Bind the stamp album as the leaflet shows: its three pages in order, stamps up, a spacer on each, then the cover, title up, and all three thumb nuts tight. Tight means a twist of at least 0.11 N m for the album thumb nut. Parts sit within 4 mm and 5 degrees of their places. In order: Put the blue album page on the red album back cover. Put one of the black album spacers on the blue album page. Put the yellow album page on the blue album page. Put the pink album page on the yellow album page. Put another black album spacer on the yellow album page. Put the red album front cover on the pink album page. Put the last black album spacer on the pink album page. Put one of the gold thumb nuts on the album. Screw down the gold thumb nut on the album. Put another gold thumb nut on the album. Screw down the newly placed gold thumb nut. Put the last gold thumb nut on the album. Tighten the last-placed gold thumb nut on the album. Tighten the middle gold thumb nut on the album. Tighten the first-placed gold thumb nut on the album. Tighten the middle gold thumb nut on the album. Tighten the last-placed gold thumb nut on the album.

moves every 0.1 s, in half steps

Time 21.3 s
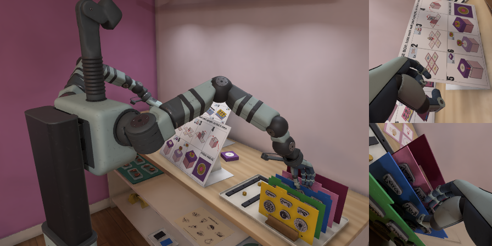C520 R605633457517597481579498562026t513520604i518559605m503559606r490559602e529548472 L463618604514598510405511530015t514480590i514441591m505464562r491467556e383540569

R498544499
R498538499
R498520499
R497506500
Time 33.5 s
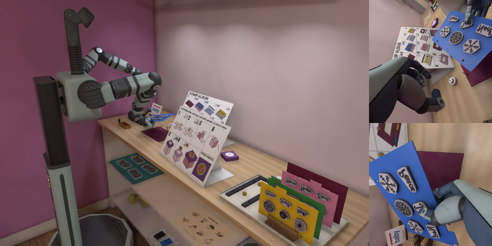C520 R448641660528498596529595493003t514530604i519545605m502545605r490544602e460564586 L441619712517598506420511559015t514480590i514441591m505464562r491467556e355541703

R503500520497526529500 L505546515517528496500
R503500519497526529500i498481490 L506560517519536495500
R504498517496524531500 L506566517519538497500
R507500516498522532500 L505564515518536498500
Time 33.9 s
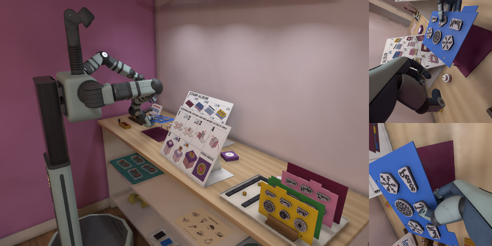C520 R449641665544508590506599488003t513530604i518545605m502545605r490544602e461571585 L443631716523597513436504577015t514480590i514441591m505464562r491467556e363548703

R507514514498520527500 L503550510516530498500
R504534510497516523500 L500534506512522498500
R500542506499510513500 L499516504504512500500
R500540500500504504500 L498504499
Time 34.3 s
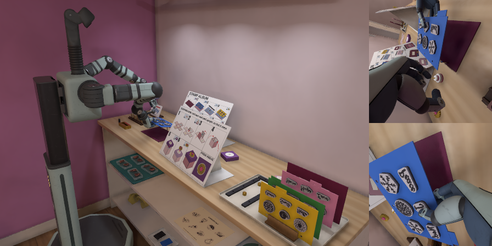C520 R451647667552517584488598487003t513530604i518545605m502545605r490544602e460575587 L443639719526595517450498587015t514480590i514441591m505464562r491467556e369554703

R499524497
R499508497
hold
hold
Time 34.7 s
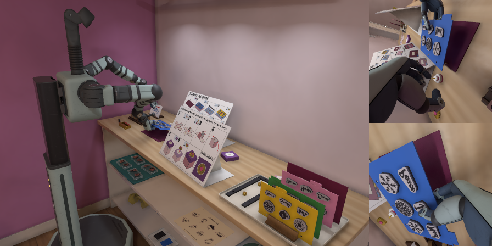C520 R451651667552518584488598487003t513530604i518545605m502545605r490544602e460578587 L443639719526595516451498587015t514480590i514441591m505464562r491467556e369554703

hold
hold
L500498496
R501498496
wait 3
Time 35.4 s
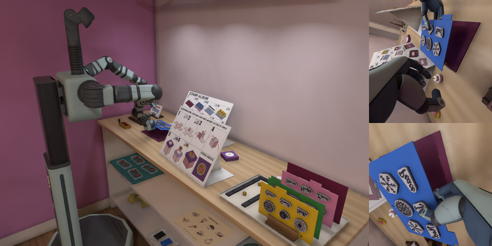C520 R451651667552518584488598487003t513530604i518545605m502545605r490544602e460578587 L443639719526595516450498587015t514480590i514441591m505464562r491467556e369554703

R494502498499500497500
R490508498496502494500
R491512496
R495514496498500499500 L499498497
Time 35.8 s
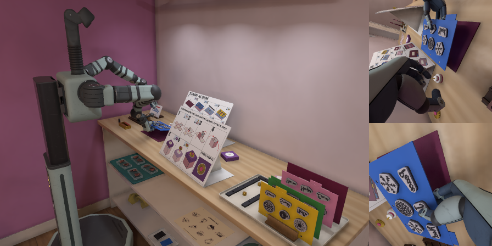C520 R450653667553518583490598485003t513530604i518545605m502545605r490544602e458579589 L443639719526595516450498587015t514480590i514441591m505464562r491467556e369554703

R499514497497500503500
R501514498496500505500
R501514498495500507500
R503514499494500509500
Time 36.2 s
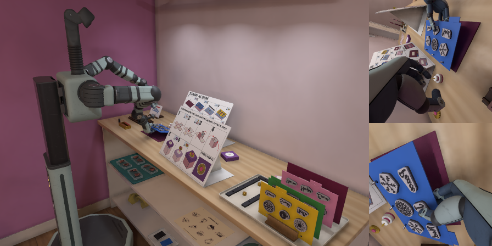C520 R450657667552523582486597482003t513530604i518545605m502545605r490544602e458580589 L444639719526595516450498587015t514480590i514441591m505464562r491467556e369554703

R502512501494500509500
R500512500495500507500
hold
R499500497499500502500
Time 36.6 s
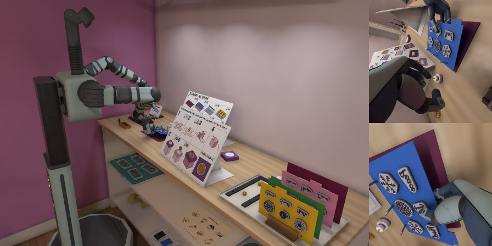C520 R450659668551527581482596479003t513530604i518545605m502545605r490544602e458581589 L444639719526595516450498587015t514480590i514441591m505464562r491467556e369554703

hold
R501498496i498480490m502491496
Rt499525489i498485493m502493497 L498496495
Rt499509497i500495498m500498499r500499500 L488486482
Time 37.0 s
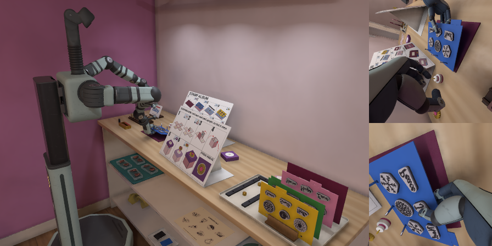C520 R450659668551528581482596479003t513530604i517546605m503545605r490544602e458581589 L443639718526595516450498587015t514480590i514441591m505464562r491467556e369554703

Rt500499500i501500500m499500500r500501500 L473476465499498502500
R499494497i501501500m499501500 L457462446499498504500
R497490497r500501500 L445452433499498504500
R496490494498500499500t500500499i500501499m500501499r500502500 L437448425499498504500e443432486
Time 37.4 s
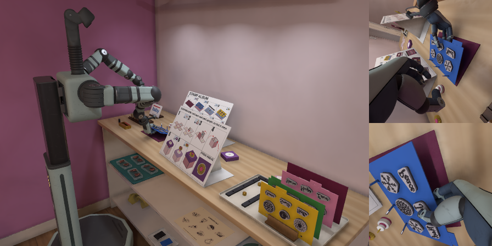C520 R450658668551528581482596479007t514527605i519548606m502547606r490546602e458581589 L434631707524596516449498586015t514480590i514441591m505464562r491467556e362542701

R493492491494500498500t500498499i500503499m499503499r500503500 L433448424498498506500e438440484
R486498481488498497500t499494500i500507500m500509500r500507500 L436450429
R480502470480498496500t499492500i500511500m500511500r500507499 L439456437
R476504463474498496500i499511499m501509500r500510500 L452466448499500502500
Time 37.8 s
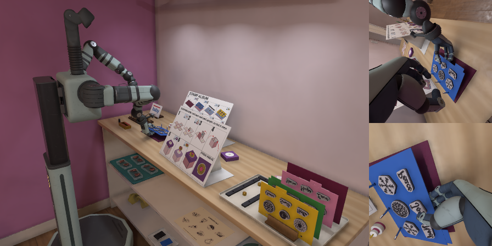C520 R447658663551535579484593468022t513521604i519557605m502556605r490553602e457580591 L421621693522596515448498586015t514480590i514441591m505464562r491467556e347529697

R472502457474496494500t500497500i499507499 L465476463
R475486449481492494500i499502500 L482486480
R484466448488486497500i500498501m501500500
R511438468494484498500i500497501 L501498496501500503500
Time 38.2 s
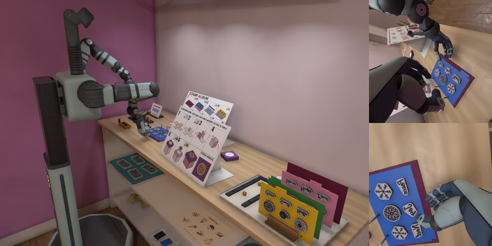C520 R443654654545544578490589456027t513519604i518560605m503559605r490559602e456576592 L418619690521597515448498586015t514480590i514441591m505464562r491467556e343526695

R534418490495480496500
R540422490491468490500
R532438478486454486500e527452444
R521446474482448480500
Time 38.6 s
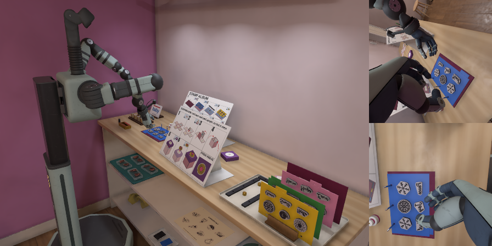C520 R450640651528547584510585449026t513519604i518559605m503559605r490559602e461563583 L418619690520597515448497586015t514480590i514441591m505464562r491467556e343526695

R511448477481450477500
R506448479480452475500
R504450480478452474500
R501448481477452471500
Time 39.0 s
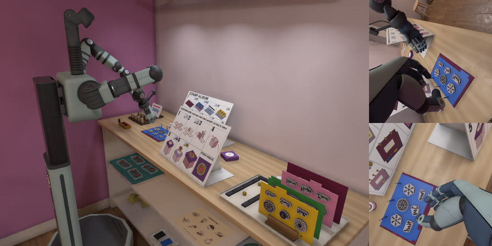C520 R451631648509555583540574446026t513519604i518559605m503559605r490559602e461552577 L418619690521597515448497586015t514480590i514441591m505464562r491467556e343526695

R497450481477454471500e479436494
R489452478479456472500e473436498
R485458479482462476500e473444498
R484468481487470480500e472452500
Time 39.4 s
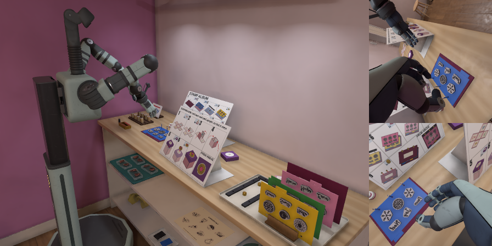C520 R448621643496568574572553455026t513519604i518559605m503559605r490559602e456539576 L418619690521597515448497586015t514480590i514441591m505464562r491467556e343526695

R487478484491480486500e473458502
R494488489495490491500
R498494495
L499500497
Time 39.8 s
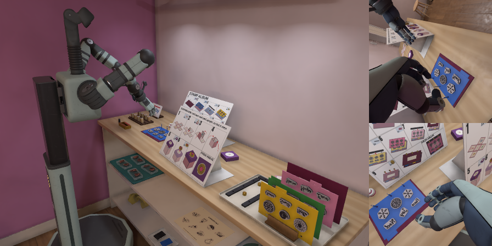C520 R447619642495570571577548458026t513519604i518559605m503559605r490559602e452533576 L418619690521597515448497586015t514480590i514441591m505464562r491467556e344526695

hold
hold
B500497500
B500493500
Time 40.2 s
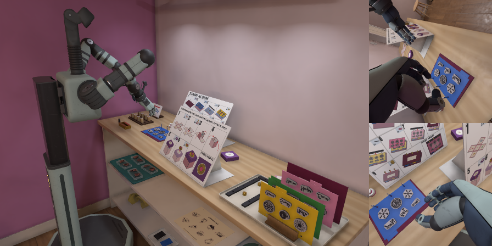C520 R447618641495570571577548458026t513519604i518559605m503559605r490559602e453533576 L418619690521597515448498586015t514480590i514441591m505464562r491467556e344526695

B500487500
R503500493 B499481500
L503498493500500500500 B499475500
B499471499
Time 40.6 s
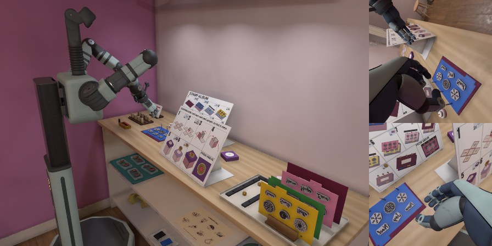C520 R452619634495570571577548458026t513519604i518559605m503559605r490559602e457533569 L423619682521597515448498586015t514480590i514441591m505464562r491467556e348525688

B499466499
L498498499 B498461499
B498456500
B498451500
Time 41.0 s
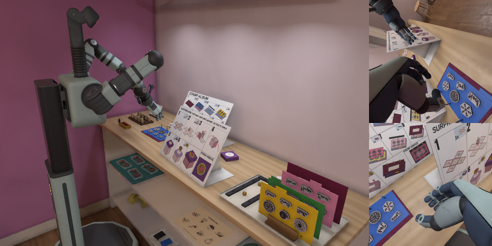C520 R460619619495570571577548458026t513519604i518559605m503559605r490559602e465533556 L431619668521597515448498586015t514480590i514441591m505464562r491467556e356526675

B499447500
B498443499
B498440499
B498437499
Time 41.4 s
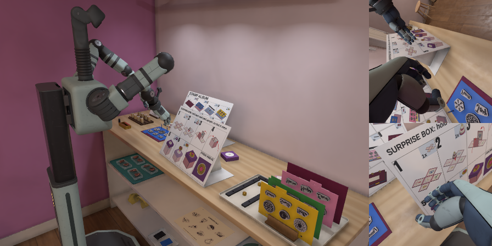C520 R473619598495570571577548458026t513519604i518559605m503559605r490559602e477533535 L444619646521597515449498586015t514480590i514441591m505464562r491467556e368526654

B498434499
B497431499
B497428499
B497426499
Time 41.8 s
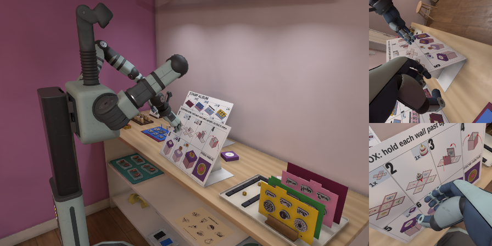C520 R486619576495570571577548458026t513519604i518559605m503559605r490559602e492533510 L457619624521597515449498586015t514480590i514441591m505464562r491467556e383526630

B497425499
B498424499
B498424499
B497423500
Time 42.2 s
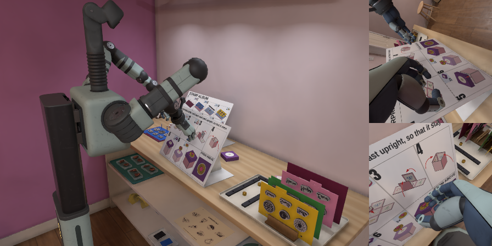C520 R505619544495570571577548458026t513519604i518559605m503559605r490559602e508533483 L476619593521597515449498586015t514480590i514441591m505464562r491467556e400526602

B497423499
B497424499
B498425499
B498426499
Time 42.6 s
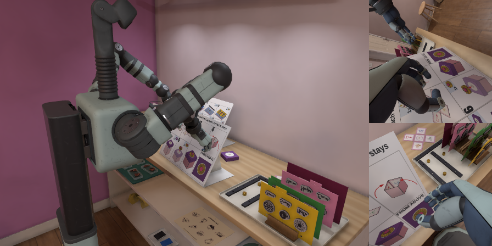C520 R521619516495570571577548458026t513519604i518559605m503559605r490559602e524533455 L493619565521597515449498586015t514480590i514441591m505464562r491467556e416526575

B497427499
B497430499
B498432500
B498435500
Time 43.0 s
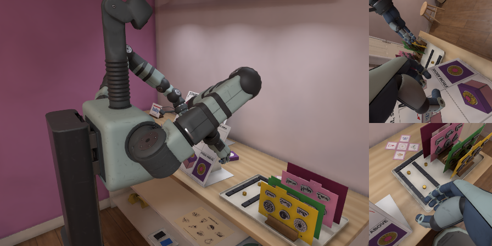C520 R536619491496570571577548457026t513519604i518559605m503559605r490559602e539533429 L508619540521597515449498586015t514480590i514441591m505464562r491467556e432526549

B498438499
B498442499
B498446499
B498450500
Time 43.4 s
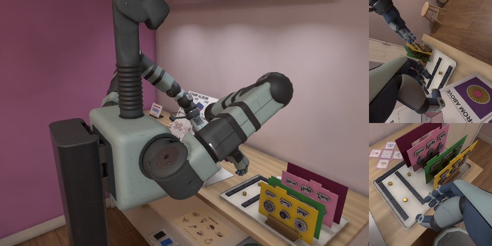C520 R549619470496570571577548457026t513519604i518559605m503559605r490559602e552533407 L520619519521597515450498586015t514480590i514441591m505464562r491467556e445526527

B498454499
B499458499
B499463499
B499468500
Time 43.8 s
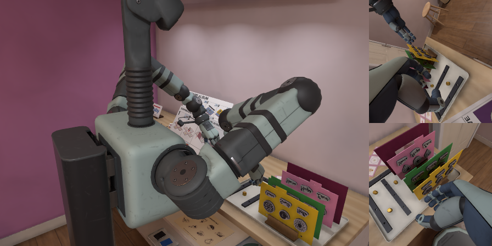C520 R557619455496570571576548457026t513519604i518559605m503559605r490559602e561533391 L529619504521597515450498587015t514480590i514441591m505464562r491467556e454526512

B499473500
B499479500
B499485500
B499490500
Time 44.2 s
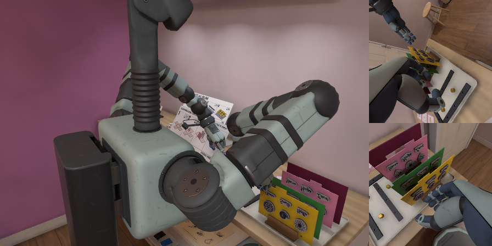C520 R561619447496570571576548457026t513519604i518559605m503559605r490559602e565533383 L533619496521597515450497587015t514480590i514441591m505464562r491467556e459526504

hold
hold
hold
R508498501493490495500 L516508497
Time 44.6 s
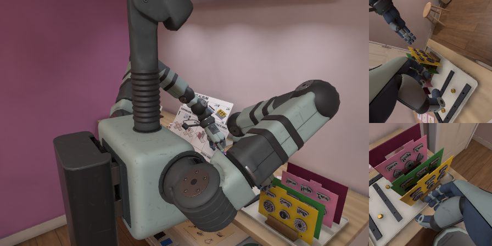C520 R561619447496571571577547457026t513519604i518559605m503559605r490559602e566533382 L533619496521597515450498586015t514480590i514441591m505464562r491467556e459526503

R520496497486480491500 L536518494497500501500
R534496496480470486500 L561530491497498501500
R540496496475462482500 L576540490497498501500
R539494493470456478500 L584548487495496502500
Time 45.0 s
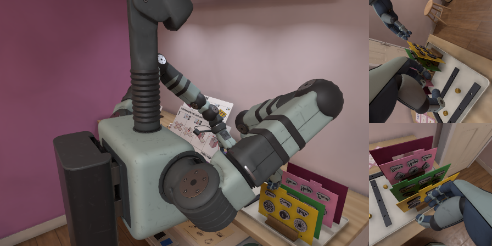C520 R569618447489582556590532471026t513519604i518559605m503559605r490559602e566533380 L547626495519597513449499586015t514480590i514441591m505464562r491467556e471531504

R535492492468454477500 L587550486494496504500
R531492490468452477500 L587550486493496506500
R530492488468452477500 L587552486493494508500
R528492487468452477500 L585556485492492510500
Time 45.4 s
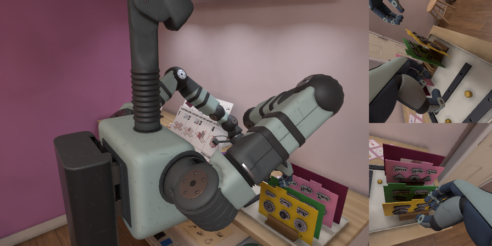C520 R576618444489594531599512499026t513519604i518559605m503559605r490559602e565530378 L565638493513599508446500584015t514480590i514441591m505464562r491467556e490544503

R528492489468454477500 L583560489491490514500
R527494491468454477500e497498503 L575562494490490515500
R526494493468454477500 L562560500488490515500
R524494494465454478500 L538550501492494510500
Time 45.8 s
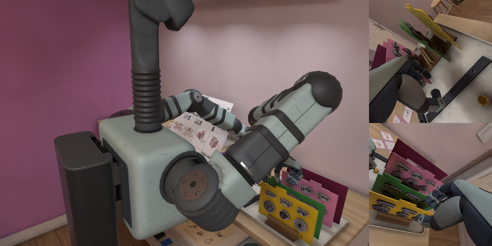C520 R581617442497600509596500527026t513519604i518559605m503559605r490559602e564528378 L579650491502600502441500581015t514480590i514441591m505464562r491467556e505564497

R520492499464456478500 L516538502496496505500
R514496503465458478500 L502518501
R511502506467464481500 L498506499
R507518503477476487500 L498498499
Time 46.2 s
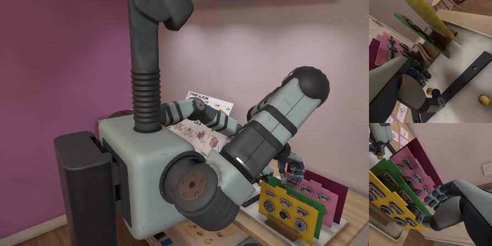C520 R586617442515597483582497557026t513519604i518559605m503559605r490559602e560527383 L581655492500600500439500580015t514480590i514441591m505464562r491467556e508571495

R504530501488486493500
R501524498
hold
hold
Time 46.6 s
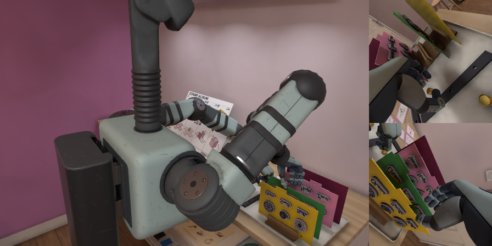C520 R587621442517597481580498560026t513519604i518559605m503559605r490559602e560529387 L581655492500600500440500580015t514480590i514441591m505464562r491467556e508571495

R497498497
R499498497
hold
R501500498
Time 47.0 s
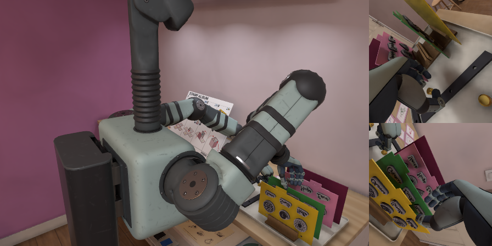C520 R587621442517597481580498560026t513519604i518559605m503559605r490559602e560529386 L581655492500600500439500580015t514480590i514441591m505464562r491467556e508571495

hold
hold
hold
R497516501500498500500 L496514499
R496536505 L497532501
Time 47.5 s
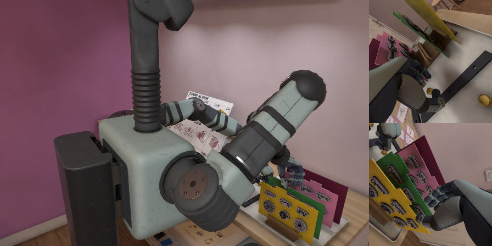C520 R587622442517597481580498560026t513519604i518559605m503559605r490559602e560530387 L581656492500600500439500580015t514480590i514441591m505464562r491467556e508572495

R497548503500498500500 L497546501
R499550502501498498500 L497546501
R498550499e516540519 L496540499
R498548499 L497530497
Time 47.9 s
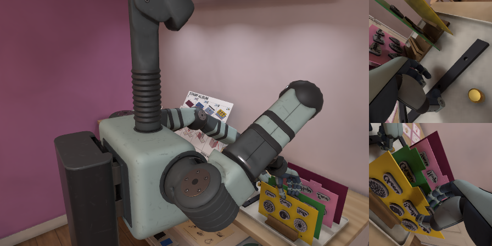C520 R586633443518597481579497561026t513519604i518559605m503559605r490559602e563536391 L581666492500600500440500580015t514480590i514441591m505464562r491467556e509581493

R499542497 L497524497
R499536497 L497520497
R498522499
L497502497
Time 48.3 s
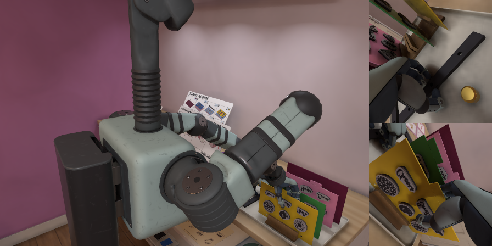C520 R586640443518597481579497561026t513519604i518559605m503559605r490559602e564542394 L581670492500600500440500580015t514480590i514441591m505464562r491467556e510586491

hold
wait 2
R499498497
Rt500503500i500496500m500497500r500496500 Lt501497500i500503500
Rt500504500i500495500m500496500r500495500 Lt501495500i500504500
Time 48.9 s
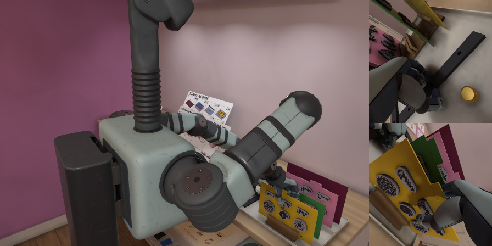C520 R586640443518597481579497561023t513521604i518557605m503557605r490557602e564542394 L581670492500600500440500580013t514478590i514443591m505464562r491467556e510586491

Rt500504500i500495500m500496500r500495500 Li500504500
Rt500504500i500494500m500496500r500495500 Li500504500
Rt500503500i500495500m500496500r500495500 Li500504500
Rt500503500i500494500m500496500r500495500 Lt500501499i500502499
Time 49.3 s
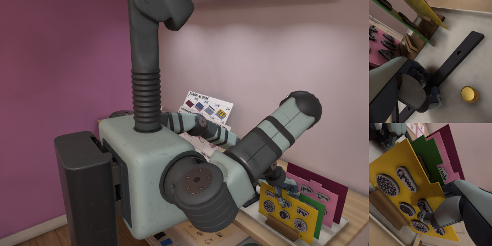C520 R586640443518597481579497561013t513525604i518550606m504552605r490550602e564542394 L581670492500600500440500580008t515476591i515446591m505464562r491467556e510586491

Rt500503500i500494500m500495500r500494500 Lt500497498i501505498m500500498r500499498
Rt500504500i500494500m500495500r500494500 Lt501492496i502508496m500500497r500500497
Rt500504500m500495500r500494500 Lt501491497
Rt500499500i500499499m500495500r500499499 Lt501490496i502509496m500500497r500500498
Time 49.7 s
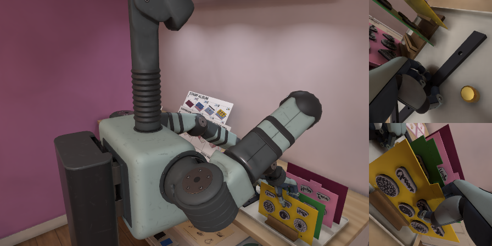C520 R587640444518597481579497561007t513527605i518546606m503546605r489546603e564542394 L581670492500600500440500580007t515475590i516447591m505464560r491466553e510586491

Rm500495500 Lr500500498
Rt500508498i500493498m500499499r500497499 Li501510496m500500497r500500498
Rt502522492i499487495m500497497r501497499 Lr500500498
Rt504532485i498481491m501493495r501496498 Lm500500497r500499498
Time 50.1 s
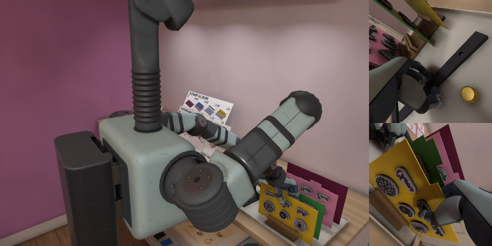C520 R586640443518597481579497561004t513528604i518545606m503546605r489545603e564542394 L581670492500600500440500580007t515475590i516447591m505464556r491466550e510586491

Rt504533483i497479490m501491495r501494497
Rr501495498 Lt501490496m500500498r500499498
R499490497t504531484
R499472497 Lm500499498r500499498
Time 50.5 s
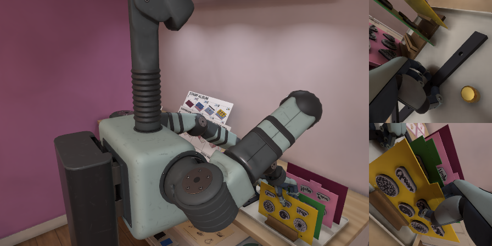C520 R587639443518597481579497561003t513529604i518544606m505545605r490545602e564541394 L581670492500600500440500580007t515475590i516447591m505464554r491465548e510586491

R497454497i497479489r500495498
R497442497 L496498499
R496428499 L496488499
R498412499 L497472497
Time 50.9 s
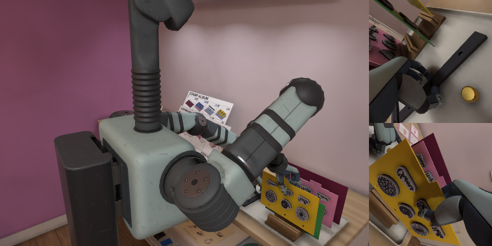C520 R586626443518597481579497561003t514529604i518544606m505545604r489544602e562534390 L581669492500600500440500580008t515475590i515447592m505463553r491464547e509585492

R496402499 L498448499500498500500
R496396499e481452459 L496426500501496503500
R494398493501500503500 L494408504502484505500
R488402487 L492396514505468508500
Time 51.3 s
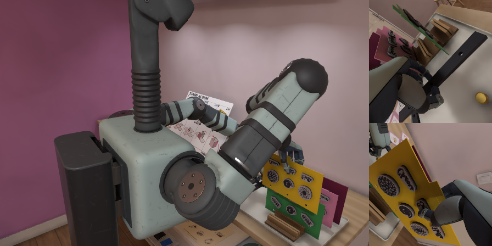C520 R586605443517597482579498561003t514529604i518544606m505545604r489544602e557523381 L580653494497600501433498574008t515475590i515447592m505463553r491464547e508571495

R469422473502498505500 L492390521505456510500
R441450458502498507500 L493386523502450511500e469412508
R425470448 L499388519501446509500e469424503
R427474449498502499500 L505392515502442505500
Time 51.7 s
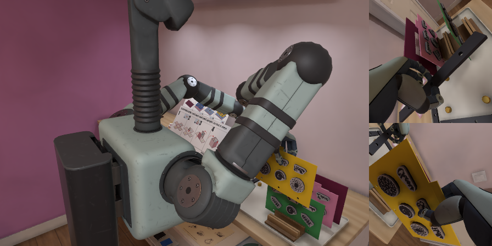C520 R574595434514597483578499562003t514529604i518544606m505545604r489544602e552514371 L580630498490600500411491545008t515475590i515447592m505463553r491464547e501550497

R440476456498502495500 L509400505503440503500
R457480467498502495500 L513408494502438501500
R474488477500502496500 L512416485503438499500
R489494489 L512422479503438497500
